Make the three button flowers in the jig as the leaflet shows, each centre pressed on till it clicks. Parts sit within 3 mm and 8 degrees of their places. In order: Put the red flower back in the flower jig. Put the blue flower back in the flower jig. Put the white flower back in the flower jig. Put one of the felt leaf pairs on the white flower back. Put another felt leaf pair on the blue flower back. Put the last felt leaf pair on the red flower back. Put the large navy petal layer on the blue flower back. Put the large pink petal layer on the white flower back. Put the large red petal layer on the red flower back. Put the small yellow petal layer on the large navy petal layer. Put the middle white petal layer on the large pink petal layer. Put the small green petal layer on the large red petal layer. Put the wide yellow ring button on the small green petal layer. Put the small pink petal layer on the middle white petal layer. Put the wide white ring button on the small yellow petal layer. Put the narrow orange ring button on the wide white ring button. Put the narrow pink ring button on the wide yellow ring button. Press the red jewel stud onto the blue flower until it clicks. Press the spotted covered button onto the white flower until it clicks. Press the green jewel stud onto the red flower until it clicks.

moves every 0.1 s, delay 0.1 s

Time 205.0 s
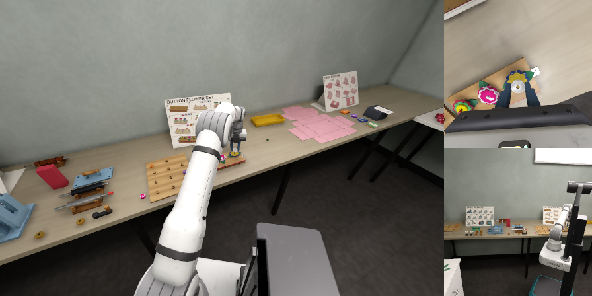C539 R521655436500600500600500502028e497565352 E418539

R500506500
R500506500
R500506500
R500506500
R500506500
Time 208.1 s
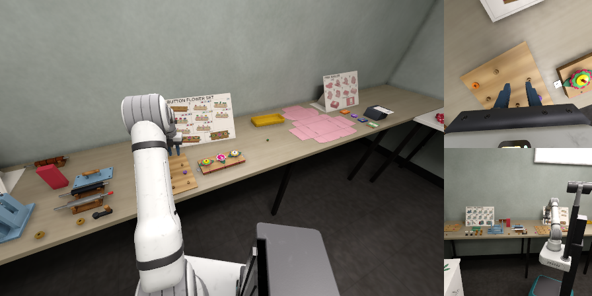C539 R431650421500600500600500502032e452550341 E418539

R438507489
R444512490
R461519493500499500500
R479521496
R494514499
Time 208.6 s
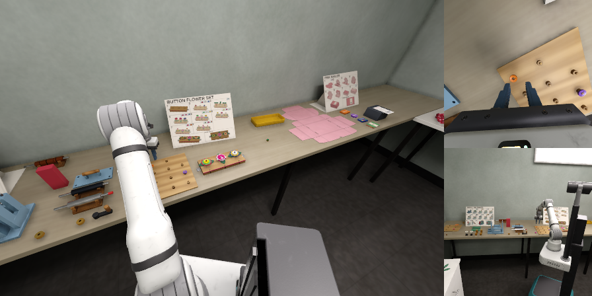C539 R405656416501600500600499503032e440556341 E418539

R499505500500500501500
hold
hold
hold
R500511500
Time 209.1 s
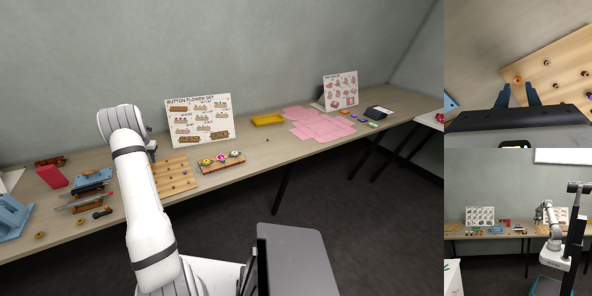C539 R404659416500600500600500503032e439556342 E418539

R499522501
R499524500
R499515500
hold
R501502500
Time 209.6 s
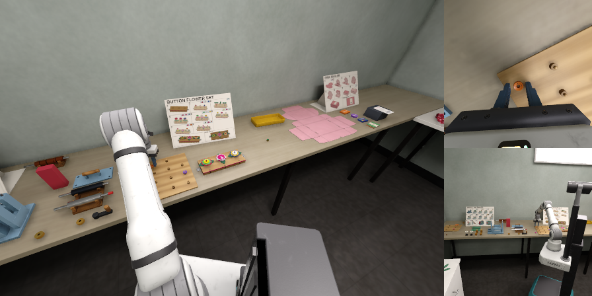C539 R404667416500600500600500503032e438560344 E418539

hold
R500500500500500500483
hold
R500500500
hold
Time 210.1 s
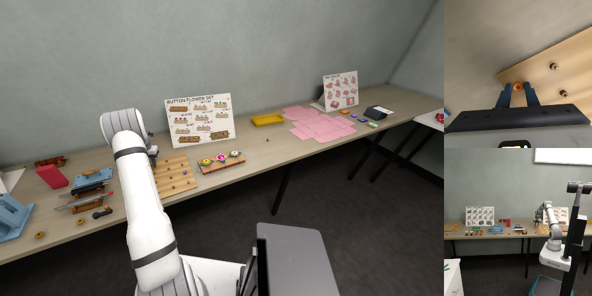C539 R404667416500600500600500503021e438560344 E418539

hold
hold
R500499500500500500494
hold
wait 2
R500487500500501500500
